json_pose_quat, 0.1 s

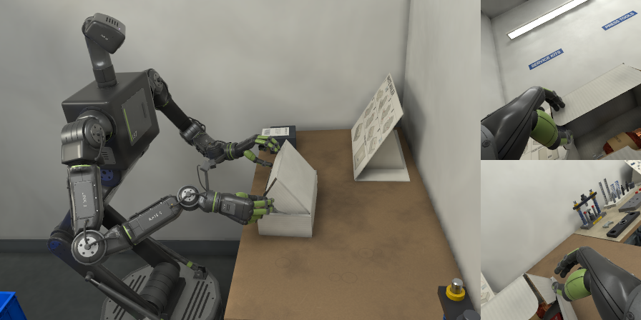R 551 -185 160, 65 68 -33, 73 -68 4, 14, tips 15 32 125, 23 61 125, 6 62 125, -10 40 64, -22 40 58. L 522 81 160, 90 -17 -41, -41 0 -91, 48, tips 15 -15 124, 23 -78 126, 6 -79 125, -10 -41 66, -22 -39 60. Base. Camera 798 -1210 884, -25 84 -48, 97 23 -11
{"right": {"position": [0.551, -0.185, 0.160], "rotation": [0.217, -0.743, -0.338, -0.535], "gripper": 0.014, "thumb": [0.015, 0.032, 0.125], "index": [0.023, 0.061, 0.125], "middle": [0.006, 0.062, 0.125], "ring": [-0.010, 0.040, 0.064], "little": [-0.022, 0.040, 0.058]}, "left": {"position": [0.522, 0.081, 0.160], "rotation": [0.329, -0.560, 0.625, -0.434], "gripper": 0.048, "thumb": [0.015, -0.015, 0.124], "index": [0.023, -0.078, 0.126], "middle": [0.006, -0.079, 0.125], "ring": [-0.010, -0.041, 0.066], "little": [-0.022, -0.039, 0.060]}, "base": [0.000, 0.000, 0.000]}

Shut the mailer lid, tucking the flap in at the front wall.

{"right": {"position": [0.580, -0.177, 0.187], "rotation": [0.231, -0.749, -0.396, -0.478], "gripper": 0.015, "ring": [-0.010, 0.040, 0.066], "little": [-0.021, 0.040, 0.058]}, "left": {"position": [0.524, 0.082, 0.157], "rotation": [0.325, -0.563, 0.626, -0.432], "gripper": 0.047, "index": [0.023, -0.077, 0.125], "middle": [0.006, -0.076, 0.125], "ring": [-0.010, -0.041, 0.065], "little": [-0.021, -0.039, 0.060]}}
